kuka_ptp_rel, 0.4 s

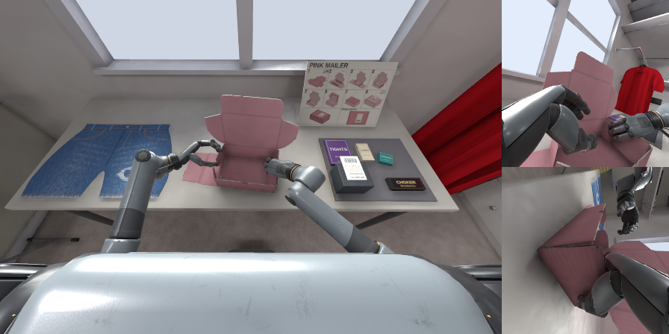R joints -5 34 -39 115 13 -33 -42, 504 -107 42, 66 -12 -74, 22 97 4, 23, tips 16 31 122, 26 72 125, 6 70 125, -14 66 121. L joints -4 21 2 102 102 -63 -24, 492 134 138, -9 -91 -41, -87 27 -42, 40, tips 16 -19 123, 26 -74 125, 6 -75 125, -15 -75 121. Torso joints 668. Base. Camera 118 0 668, 52 0 -85, 0 -100 0

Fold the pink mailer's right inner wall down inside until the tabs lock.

R: PTP_REL {A1 -0.22, A2 -1.23, A3 0.31, A4 -1.14, A5 -1.16, A6 0.22, A7 0.38}
R: GRIP(12.7)
R: SET_thumb({thumb_x 1.8, thumb_y 8.3, thumb_z -1.8})
R: SET_index({index_x -0.7, index_y -7.1, index_z -0.9})
R: SET_middle({middle_x 0.0, middle_y -3.0, middle_z -0.9})
R: SET_ring({ring_x -0.2, ring_y -2.2, ring_z 0.0})
L: PTP_REL {A1 2.48, A2 9.32, A3 -2.18, A4 5.93, A5 -12.72, A6 0.30, A7 -0.12}
L: GRIP(48.8)
L: SET_thumb({thumb_x -0.3, thumb_y 4.9, thumb_z 0.0})
L: SET_index({index_x 0.3, index_y -4.6, index_z 0.0})
L: SET_middle({middle_x 0.0, middle_y -4.9, middle_z 0.1})
L: SET_ring({ring_x -0.5, ring_y -4.7, ring_z 0.0})
